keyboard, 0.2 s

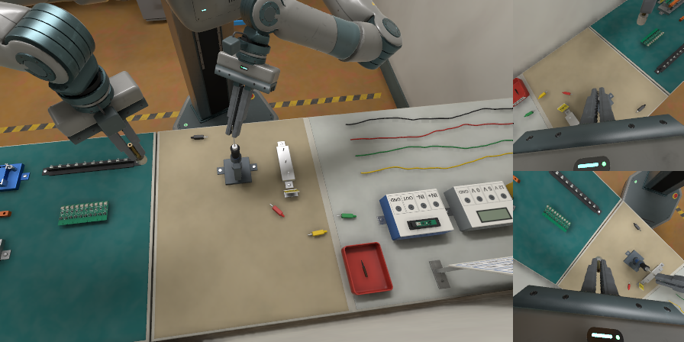R -242 502 282, 0 100 0, 79 0 61, 8. L -47 565 375, -24 82 -52, -90 1 43, 6. Base. Camera 777, 1 90 43, 100 -1 0

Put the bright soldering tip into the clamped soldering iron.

R> x8 L> d1 f4 x6
